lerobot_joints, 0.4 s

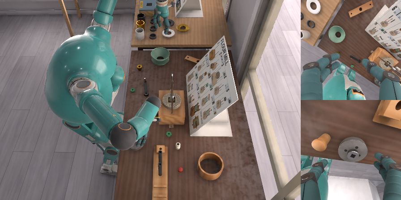R joints 113 80 -107 135 -75 75 -37, 271 -252 78, -36 -10 -93, 28 -96 -1, 114, tips 0 -66 146, 12 65 146, -12 65 146. L joints -1 138 45 107 -44 87 -10, 384 247 345, 0 -1 -100, 59 -81 1, 54, tips 0 36 145, 12 -35 146, -12 -35 147. Torso joints 429. Base. Camera 413 -934 1221, -6 62 -79, 100 5 -3
{"right_j1.pos": 113.1, "right_j2.pos": 80.4, "right_j3.pos": -107.4, "right_j4.pos": 134.8, "right_j5.pos": -75.1, "right_j6.pos": 74.8, "right_j7.pos": -37.2, "right_grip.pos": 91, "right_thumb_x.pos": 0.0, "right_thumb_y.pos": -66.3, "right_thumb_z.pos": 145.8, "right_index_x.pos": 11.5, "right_index_y.pos": 65.1, "right_index_z.pos": 146.5, "right_middle_x.pos": -11.5, "right_middle_y.pos": 64.8, "right_middle_z.pos": 146.5, "left_j1.pos": -1.2, "left_j2.pos": 138.4, "left_j3.pos": 44.7, "left_j4.pos": 107.2, "left_j5.pos": -43.9, "left_j6.pos": 87.3, "left_j7.pos": -10.0, "left_grip.pos": 43, "left_thumb_x.pos": 0.0, "left_thumb_y.pos": 36.0, "left_thumb_z.pos": 145.3, "left_index_x.pos": 11.5, "left_index_y.pos": -35.1, "left_index_z.pos": 146.5, "left_middle_x.pos": -11.5, "left_middle_y.pos": -35.3, "left_middle_z.pos": 146.9, "t1.pos": 428.6, "forward.pos": 0.0, "left.pos": 0.0, "turn_left.pos": 0.0}

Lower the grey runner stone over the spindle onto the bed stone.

{"right_j1.pos": 111.6, "right_j2.pos": 78.3, "right_j3.pos": -109.6, "right_j4.pos": 136.9, "right_j5.pos": -81.8, "right_j6.pos": 73.6, "right_j7.pos": -38.5, "right_grip.pos": 91, "right_thumb_x.pos": 0.0, "right_thumb_y.pos": -66.4, "right_thumb_z.pos": 145.8, "right_index_x.pos": 11.5, "right_index_y.pos": 65.4, "right_index_z.pos": 146.4, "right_middle_x.pos": -11.5, "right_middle_y.pos": 64.9, "right_middle_z.pos": 146.4, "left_j1.pos": -1.5, "left_j2.pos": 138.5, "left_j3.pos": 44.6, "left_j4.pos": 107.3, "left_j5.pos": -44.0, "left_j6.pos": 87.0, "left_j7.pos": -10.0, "left_grip.pos": 43, "left_thumb_x.pos": 0.0, "left_thumb_y.pos": 36.9, "left_thumb_z.pos": 145.5, "left_index_x.pos": 11.5, "left_index_y.pos": -34.8, "left_index_z.pos": 146.4, "left_middle_x.pos": -11.5, "left_middle_y.pos": -35.3, "left_middle_z.pos": 147.0, "t1.pos": 429.7, "forward.pos": 0.1, "left.pos": 0.0, "turn_left.pos": 0.0}
